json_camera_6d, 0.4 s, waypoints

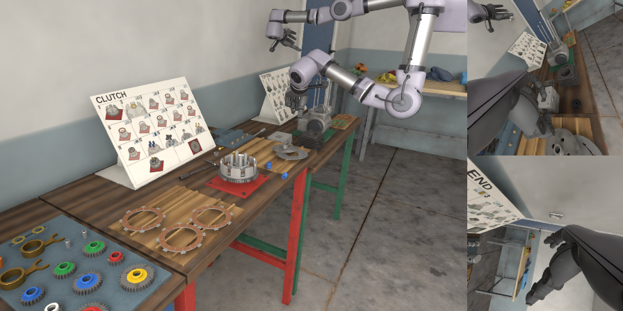R 332 -585 1727, 85 32 42, -19 -54 82, 96, tips 15 -12 123, 26 105 124, 5 106 125, -16 106 122, -40 102 103. L 252 -152 1242, 1 89 46, -8 46 -88, 18, tips 15 -24 108, 23 -70 110, 5 -43 74, -11 -40 66, -27 -38 59. Base. Camera 492, 2 -92 -40
{"right": {"position": [0.332, -0.585, 1.727], "rotation": [-0.489, 0.776, 0.399, -0.194, -0.543, 0.817], "gripper": 0.096, "thumb": [0.015, -0.012, 0.123], "index": [0.026, 0.105, 0.124], "middle": [0.005, 0.106, 0.125], "ring": [-0.016, 0.106, 0.122], "little": [-0.040, 0.102, 0.103]}, "left": {"position": [0.252, -0.152, 1.242], "rotation": [0.997, 0.023, -0.074, -0.076, 0.460, -0.885], "gripper": 0.018, "thumb": [0.015, -0.024, 0.108], "index": [0.023, -0.070, 0.110], "middle": [0.005, -0.043, 0.074], "ring": [-0.011, -0.040, 0.066], "little": [-0.027, -0.038, 0.059]}, "base": [0.000, 0.000, 0.000]}

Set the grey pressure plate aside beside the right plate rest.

{"right": {"position": [0.332, -0.585, 1.727], "rotation": [-0.489, 0.776, 0.399, -0.194, -0.543, 0.817], "gripper": 0.096, "thumb": [0.015, -0.012, 0.123], "index": [0.026, 0.105, 0.124], "middle": [0.005, 0.106, 0.125], "ring": [-0.016, 0.106, 0.122], "little": [-0.040, 0.102, 0.103]}, "left": {"position": [0.197, -0.066, 1.238], "rotation": [0.985, -0.073, 0.156, 0.171, 0.299, -0.939], "gripper": 0.018, "thumb": [0.015, -0.024, 0.108], "index": [0.022, -0.070, 0.110], "middle": [0.005, -0.043, 0.074], "ring": [-0.011, -0.040, 0.066], "little": [-0.027, -0.038, 0.059]}, "base": [0.000, 0.000, 0.000]}
